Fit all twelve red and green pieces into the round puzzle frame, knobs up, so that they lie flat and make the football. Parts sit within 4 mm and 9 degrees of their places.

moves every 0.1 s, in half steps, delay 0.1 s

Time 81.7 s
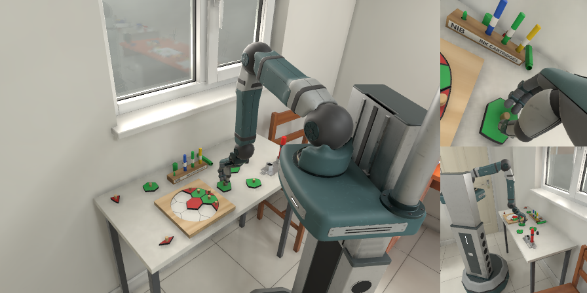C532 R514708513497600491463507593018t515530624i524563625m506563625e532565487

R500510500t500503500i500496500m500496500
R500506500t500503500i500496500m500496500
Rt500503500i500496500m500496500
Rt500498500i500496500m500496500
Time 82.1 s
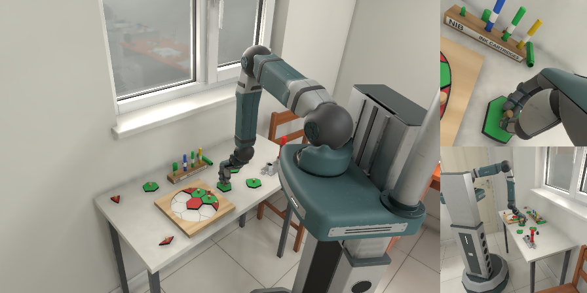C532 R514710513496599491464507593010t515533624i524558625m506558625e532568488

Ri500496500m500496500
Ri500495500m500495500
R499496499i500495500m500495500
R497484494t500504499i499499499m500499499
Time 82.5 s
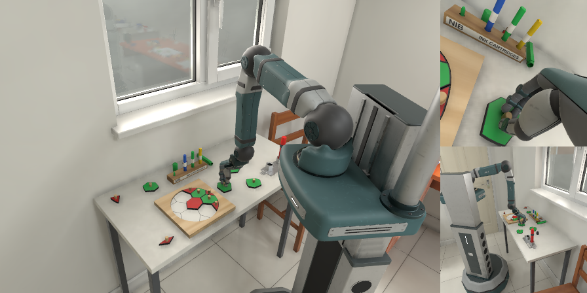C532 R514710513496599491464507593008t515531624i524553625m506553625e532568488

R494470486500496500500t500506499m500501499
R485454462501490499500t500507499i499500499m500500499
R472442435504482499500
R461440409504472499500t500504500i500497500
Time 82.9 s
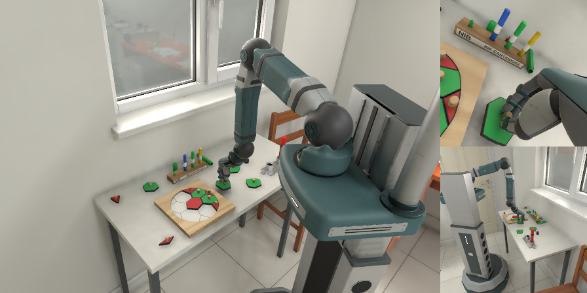C532 R512702507497600491459507591006t515533624i523554625m507554625e531562485

R452446392503466497500
R448464380503462497500
R447484378504460499500
R452516390504462499500
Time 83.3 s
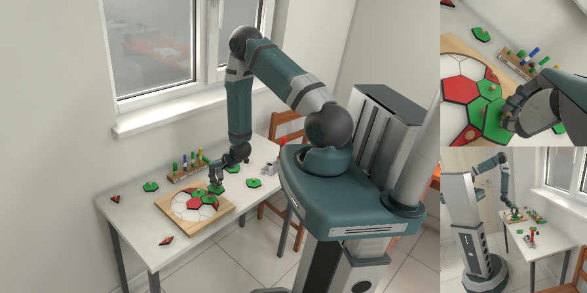C532 R503693485500600494438505578005t515533625i524553626m507553625e521551474

R461542412503468500500
R476552445500480500500
R487544476
R494524491
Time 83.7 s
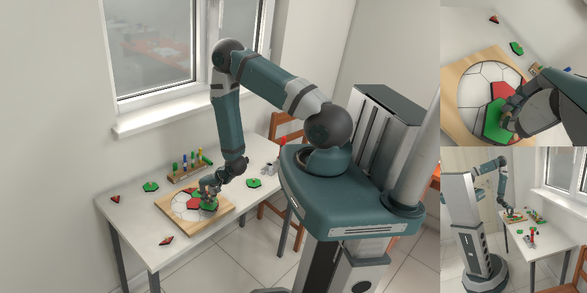C532 R496700471502600497424504565005t515533625i524553626m507553625e509559466

hold
hold
hold
R501502504499506504500
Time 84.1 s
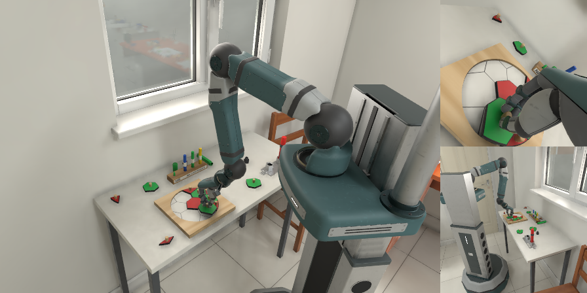C532 R496702470502600497424504565005t515533625i524553626m507553625e507562466

R503506506497514508500
R501510504
R501512501
R500510500
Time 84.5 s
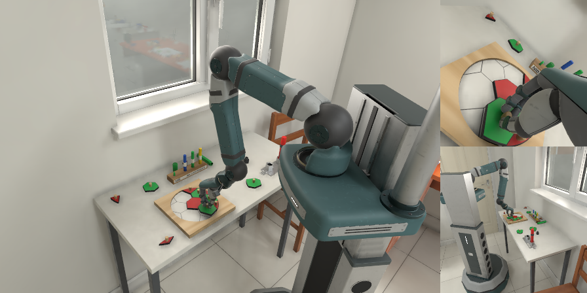C532 R496704471498600495428502570005t515533625i524553626m507553625e507564467

R500506500
R499502501
R497502503
R497504503
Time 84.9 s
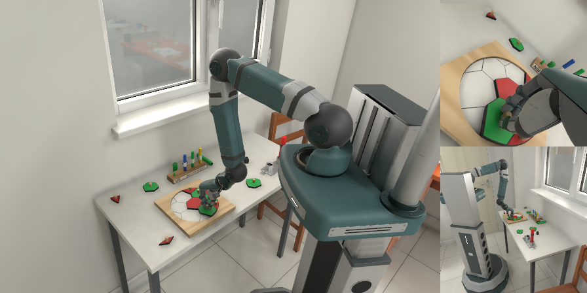C532 R496705471498600495428502570005t515533625i524553626m507553625e507566467

R500506500
R503506500
R503506500
hold
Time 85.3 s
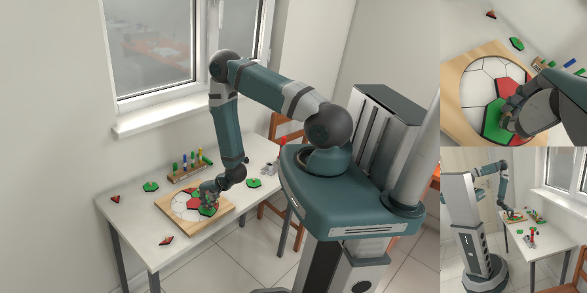C532 R496706471498600495428502570005t515533625i524553626m507553625e507567467

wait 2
Rt501502499i500499499m500499500
R500498500t500499500i500499500m500499500
Rt500498500i500502500m500502500
Rt500496500i500504500m500505500
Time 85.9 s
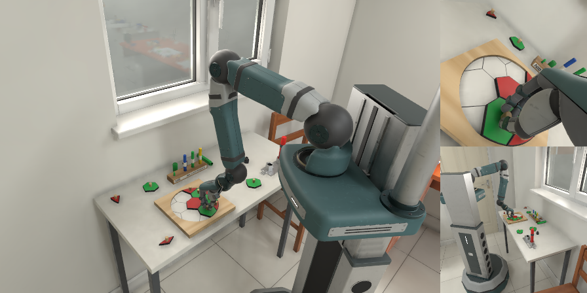C532 R496706471498600495428502570006t515532625i524554626m507553625e507567468

R500496500t500490500i501516501m500514500
R500490500t500492500i500514500m500513500
R494472500500498500500t500497500i499510500
R483454503500496500500i499502499
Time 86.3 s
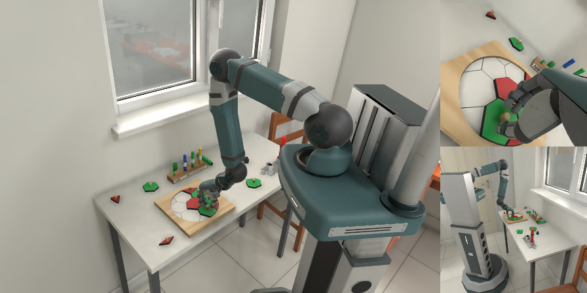C532 R496705471498600495428502570027t515524625i525567626m507566625e507566467

R452440508500492500500
R419438512500486497500
R388452518500484497500
R371470518500482497500
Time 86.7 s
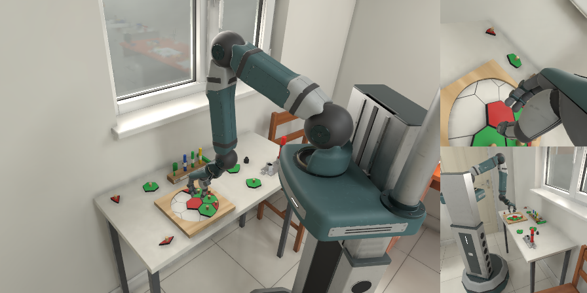C532 R484693473499600495423502564027t515526625i524567625m507568625e508553462

R366486518500482497500
R364496519500484497500
R366506518500486497500
R366510518501486499500
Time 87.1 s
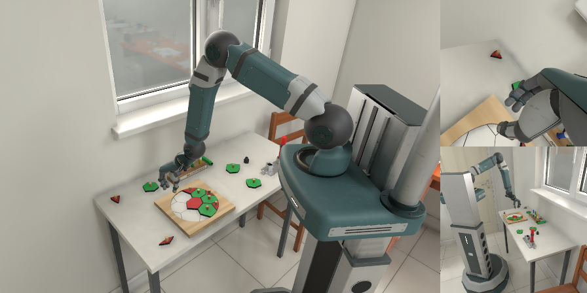C532 R456691477502600495416505554027t515526625i524567625m507568625e504552455

R366516518501488499500
R366522518501488499500
R368530518501490499500
R371534518500490500500
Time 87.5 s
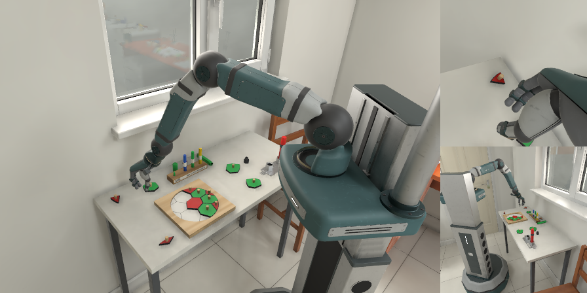C532 R428694481505600496412507546027t515526625i524567625m507568625e497564451

R387536517500492500500
R404538514501494501500
R432536508501496501500
R459532507
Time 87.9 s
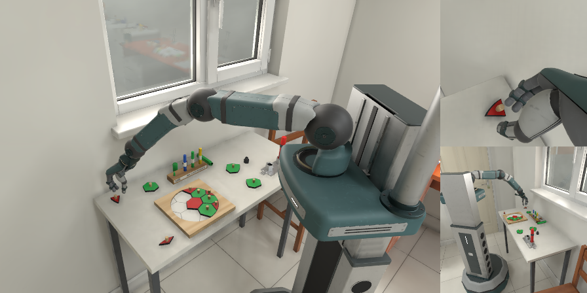C532 R405702485507600496409508542027t515526625i524567625m507568625e493590449

R482522504
hold
hold
hold
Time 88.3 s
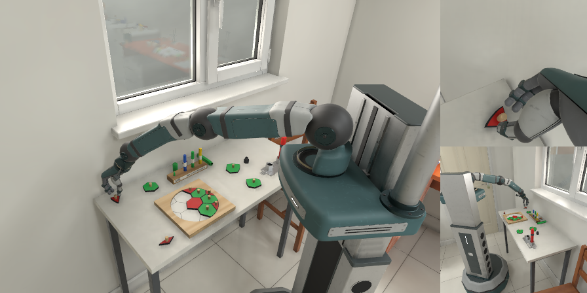C532 R402705485507600497409507541027t515526625i524567625m507568625e494604448

R500506500t500507500i500495500m500495500
R500510500
R500516500i500495500
R500518500t500506500i500495500m500495500
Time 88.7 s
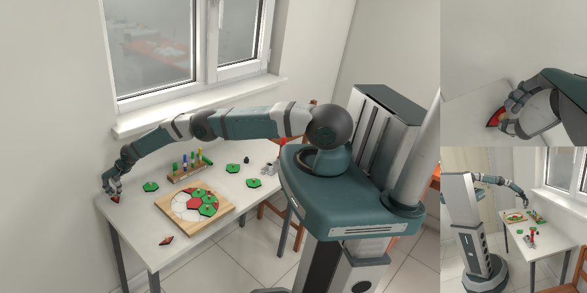C532 R402706485506600497409507541017t515531625i524563625m507564625e495605448

R501516501t500505500i500495500m500495500
R499510501t500505500i500495500m500495500
Rt500505500i500494500m500495500
Rt500505500i500494500m500495500
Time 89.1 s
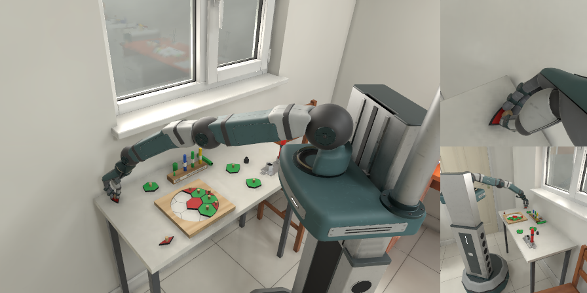C532 R402709485506600497409507541007t515536625i524558626m507559625e496611447

Rt500502499i500497500m500499500
Rt500506498i499498499m500499499
hold
R501498499501498499500i499499499
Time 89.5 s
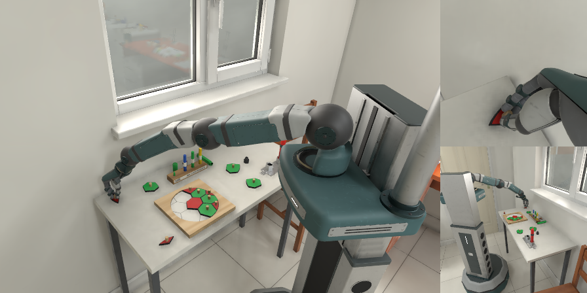C532 R401709485506600497409507541005t515537625i524556626m507558626e496612447

R507488493503494497500m500498499
R514474486504490493500
R534466469507476484500
R555468448511458475500
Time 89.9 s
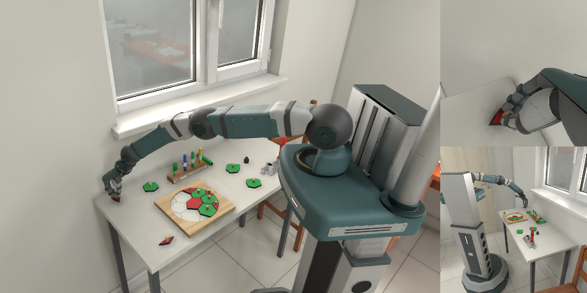C532 R404706483510600499407509536005t515538625i524556626m507558625e494604447

R571474432514446469500
R579482427514438466500
R584492422513434465500
R585498421511432466500
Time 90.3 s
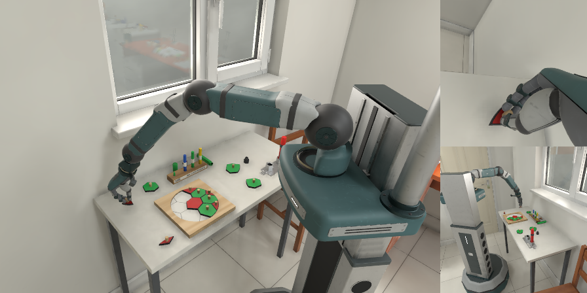C532 R420701470527595517404528499005t515538625i524556626m507558625e491582444

R587504420509430466500
R587506422507428467500
R585512424504430470500
R579518430501434473500
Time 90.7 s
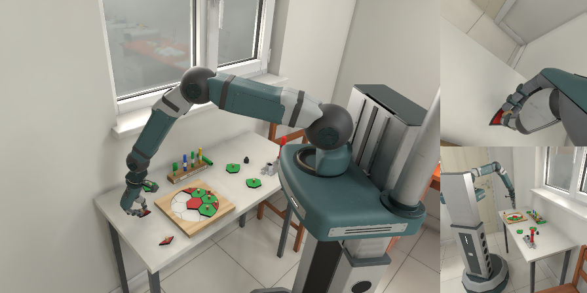C532 R438702455533586539424549457005t515538625i524556626m507558625e490571437

R562524446501448479500
R543524466500464486500
R523522483500482492500
R508516497t501504499m499497499
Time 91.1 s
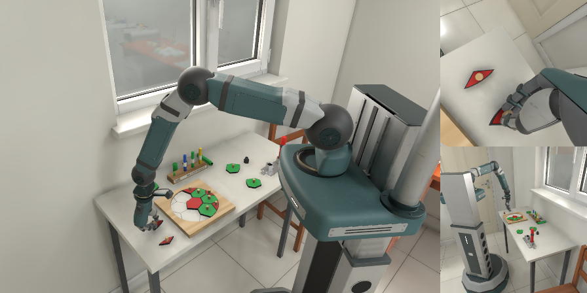C532 R450706446528581551450558436005t515538625i524556626m507558625e489569431

R504512504499502499500
R503508506
R501504504500502500500
hold
